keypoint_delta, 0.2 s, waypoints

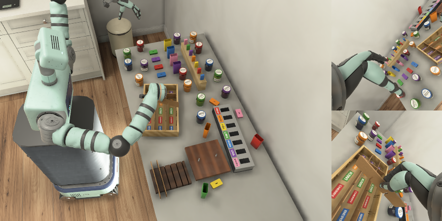R -16 1139 856, 7 100 -1, 24 0 97, 0, tips 13 32 105, 16 42 105, 4 42 105. L -188 910 1211, 0 100 0, -100 0 -9, 81, tips 13 10 103, 18 -89 104, 3 -90 105. Base. Camera 2158, 0 82 57, 100 0 0

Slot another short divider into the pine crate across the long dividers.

R490515543507499502502499503t502517493i501489495m500495497 L500500500500500501500500500 B500500500
